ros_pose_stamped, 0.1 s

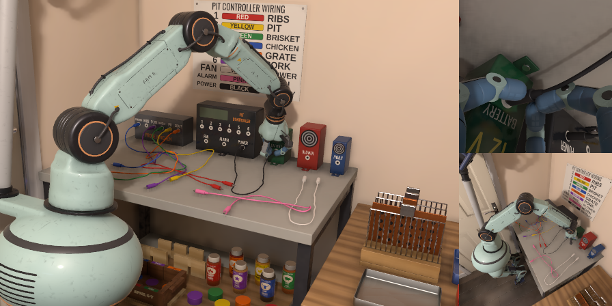R 595 -231 41, 39 18 -90, -40 92 1, 7, tips 0 -18 136, 5 7 129, -8 4 131. Base. Camera -882 -749 529, 87 39 -30, 42 -91 4
pose: {position: {x: 0.5952, y: -0.2306, z: 0.0410}, orientation: {x: -0.196, y: 0.955, z: 0.051, w: 0.215}}
gripper: {position: 0.0074}
thumb: {thumb_x: 0.0000, thumb_y: -0.0181, thumb_z: 0.1362}
index: {index_x: 0.0048, index_y: 0.0066, index_z: 0.1294}
middle: {middle_x: -0.0077, middle_y: 0.0044, middle_z: 0.1314}
base: {forward: 0.0000, left: 0.0000, turn_left: 0.000}

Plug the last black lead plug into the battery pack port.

pose: {position: {x: 0.6051, y: -0.2292, z: 0.0451}, orientation: {x: -0.201, y: 0.953, z: 0.048, w: 0.220}}
gripper: {position: 0.0000}
thumb: {thumb_x: 0.0000, thumb_y: -0.0016, thumb_z: 0.1246}
index: {index_x: -0.0033, index_y: -0.0024, index_z: 0.1221}
middle: {middle_x: 0.0038, middle_y: -0.0019, middle_z: 0.1215}
base: {forward: 0.0001, left: 0.0000, turn_left: 0.000}
